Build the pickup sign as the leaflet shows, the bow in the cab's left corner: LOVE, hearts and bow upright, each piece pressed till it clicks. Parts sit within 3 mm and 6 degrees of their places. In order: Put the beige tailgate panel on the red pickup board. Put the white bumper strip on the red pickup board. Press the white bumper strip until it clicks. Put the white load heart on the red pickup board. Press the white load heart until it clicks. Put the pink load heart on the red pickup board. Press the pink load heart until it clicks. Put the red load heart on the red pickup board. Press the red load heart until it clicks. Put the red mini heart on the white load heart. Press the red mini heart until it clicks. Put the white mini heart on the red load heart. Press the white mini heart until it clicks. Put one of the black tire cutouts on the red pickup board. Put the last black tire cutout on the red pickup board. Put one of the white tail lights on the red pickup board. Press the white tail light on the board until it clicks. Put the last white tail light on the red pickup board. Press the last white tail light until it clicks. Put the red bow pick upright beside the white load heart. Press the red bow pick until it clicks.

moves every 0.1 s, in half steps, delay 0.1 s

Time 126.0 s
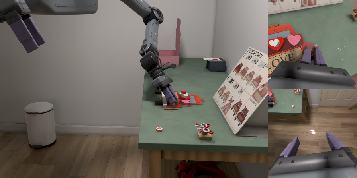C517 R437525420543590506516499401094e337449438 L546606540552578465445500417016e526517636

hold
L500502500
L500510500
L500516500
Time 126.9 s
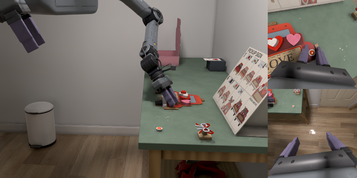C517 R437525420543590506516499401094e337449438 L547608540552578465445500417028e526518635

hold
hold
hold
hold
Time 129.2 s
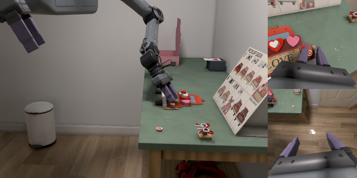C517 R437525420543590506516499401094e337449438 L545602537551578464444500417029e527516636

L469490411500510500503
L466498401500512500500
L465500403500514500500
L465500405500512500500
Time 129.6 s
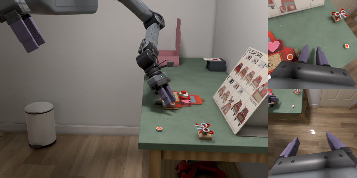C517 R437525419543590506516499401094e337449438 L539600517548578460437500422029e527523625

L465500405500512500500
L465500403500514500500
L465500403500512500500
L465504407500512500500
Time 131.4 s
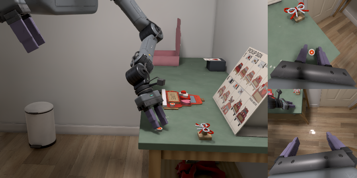C517 R437525420543590506516499401094e337449438 L525608478541578453425500434035e521535587

hold
hold
L500498500500500500476
hold
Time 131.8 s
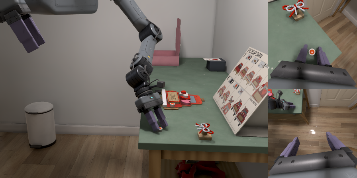C517 R437525420543590506516499401094e337448438 L525610478541577452424500435035e520536587

L500500500
hold
hold
hold
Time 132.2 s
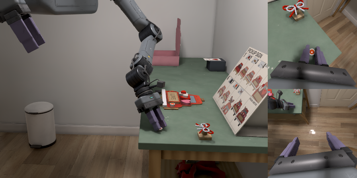C517 R437525420543590506516499401094e337448438 L525610478541578452424500435022e520536587

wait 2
L500486500
L500472502
L505458516500496500500
L509454539500494500500
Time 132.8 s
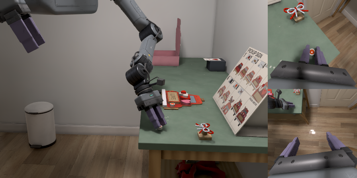C517 R437525420543590506516499401094e337448438 L524607478541577452424500435022e521535588

L517468569500488500500
L523484594500482500500
L526496606502482500500
L526500606502482500500
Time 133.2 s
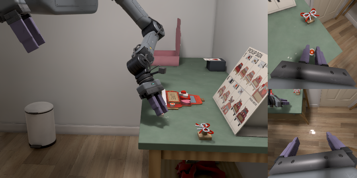C517 R437525420543590506516499401094e337448438 L528599492545577456430499428022e525532601

L526500604500480498500
L526502606500480498500e513466571
L526502606500480500500
L524502606500480500500
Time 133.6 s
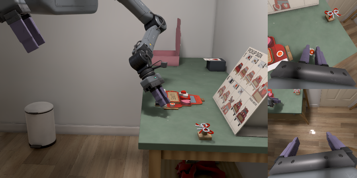C517 R437525419543590506516499401094e337448438 L533599516551577463442500419022e528525618

L526500604500480500500
L526500604500482500500
L524500606500482500500
L524500608500480500500
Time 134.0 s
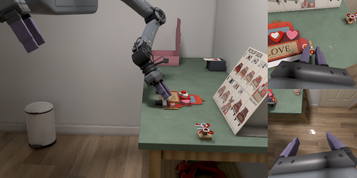C517 R437525420543590506516499401094e337449438 L539599539556578471454499411022e529516632

L526502606500480500500
L526502606500482498500
L526500606500482500500
L524500606502480500500
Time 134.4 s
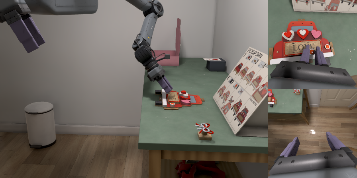C517 R437525420543590506516499401094e337449438 L544599563560577479468499405022e527506646

L524506606502480500500
L522514598500484500500
L516522575500488500500
L510526549
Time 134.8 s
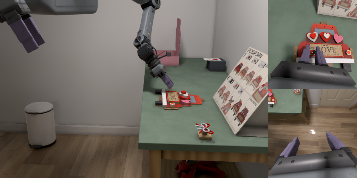C517 R437525420543590506516499401094e337449438 L549601586562578488481500402022e523495655

L504520522500496500500
L501512508
L500506500
hold
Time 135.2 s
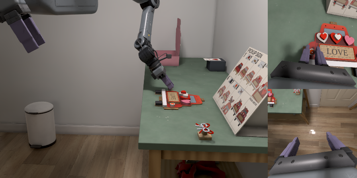C517 R437525420543590506516499401094e337449438 L551605593562578490485499401022e523495656

L500500500
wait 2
L500504500
L500508502
L500508502
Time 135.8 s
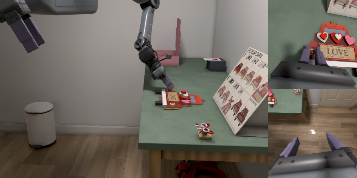C517 R437525420543590506516499401094e337449438 L551605593562578490485500401022e523496656

L500508500
L500506498
L500506500
hold
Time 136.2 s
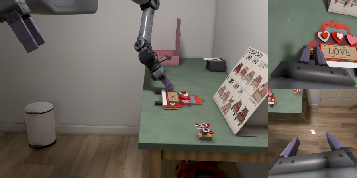C517 R437525420543590506516499401094e337449438 L551607593562578490485500401022e523497655

L500500500
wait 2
L500502500
L500502500500500500510
L500502500500500500507
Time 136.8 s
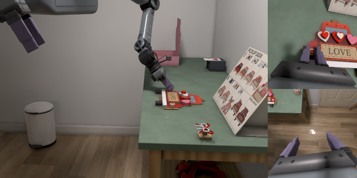C517 R437525420543590506516499401094e337449438 L551608593562578490485500401022e523497655

hold
hold
hold
hold
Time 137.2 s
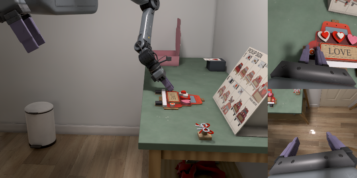C517 R437525420543590506516499401094e337449438 L551608593562578490485500401029e523497655

L500498500
L500488500
L500478500
L502484500
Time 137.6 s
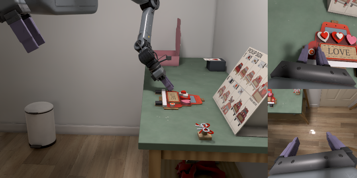C517 R437525420543590506516499401094e337449438 L551606593562578490485500401029e523497655

L500494500
hold
L500500500502500500487
hold
